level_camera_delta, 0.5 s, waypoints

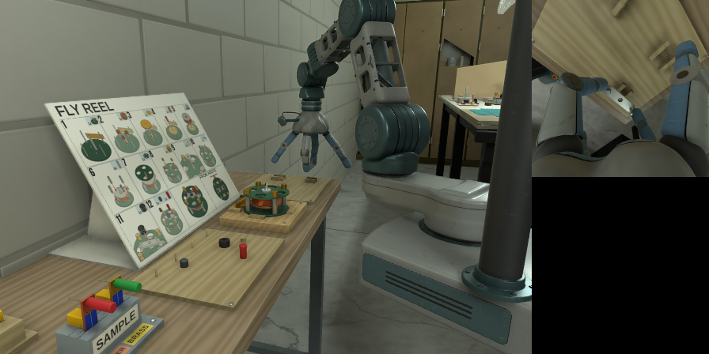R 132 257 1164, 0 100 1, 33 -1 94, 64, tips 0 -41 157, 112 0 148, 0 41 157, -111 0 148. Base. Camera 317, 0 25 97, 100 1 0

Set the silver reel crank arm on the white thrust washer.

R456453406499498500485t500507498i495500503m500487497r503500502 B500500500
